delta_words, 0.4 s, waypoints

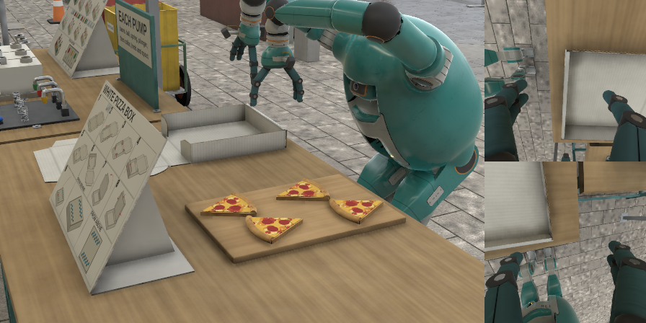R 6 482 1952, -11 96 26, -36 -28 89, 126, tips 0 -75 145, 12 73 147, -12 74 147. L 92 521 1767, -1 100 0, -92 -1 -39, 116, tips 0 68 145, 12 -66 147, -12 -66 146. Base. Camera 647, 0 37 93, 100 0 0

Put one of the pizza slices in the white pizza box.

R right 0 close 1i500500500m500499500 L right 0 open 1t500500500i500500500m500500500 B517513485
